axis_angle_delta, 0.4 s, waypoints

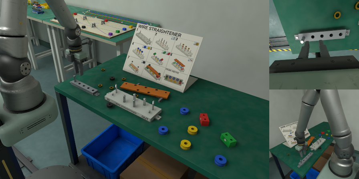R 362 59 88, 0 0 -100, 1 -100 0, 28. Base. Camera -240 -802 627, 66 53 -54, 63 -78 1

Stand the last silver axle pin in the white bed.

position: -0.3 4.0 -3.2; rotation: 0.87 0.22 0.44 0.4
base: 0.0 0.0 0.0
